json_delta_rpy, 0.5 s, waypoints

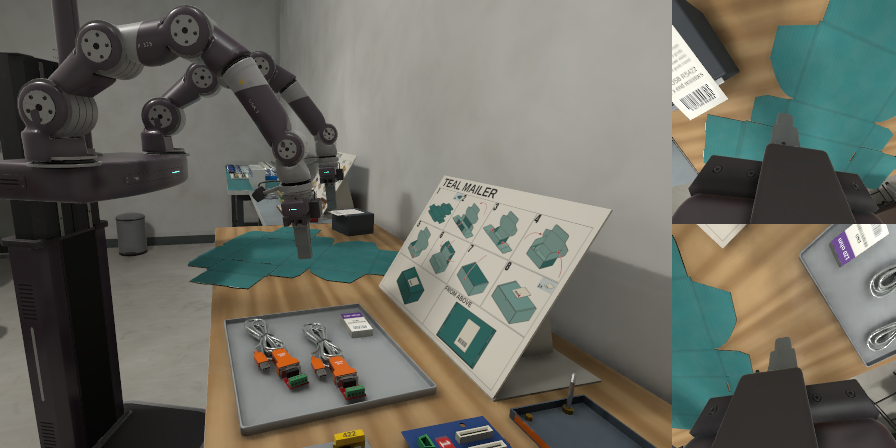R 546 -124 103, 12 6 -99, 0 -100 -6, 0. L 539 328 127, 12 -7 -99, 0 -100 7, 0. Base. Camera 712 -925 355, -12 97 -22, 99 13 3

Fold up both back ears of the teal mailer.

{"right": {"position": {"x": 0.2, "y": 0.5, "z": -0.1}}, "left": {"position": {"x": 0.6, "y": 0.4, "z": -0.4}}, "base": {"forward": -63.1, "left": 115.9, "turn_left": -4.8}}
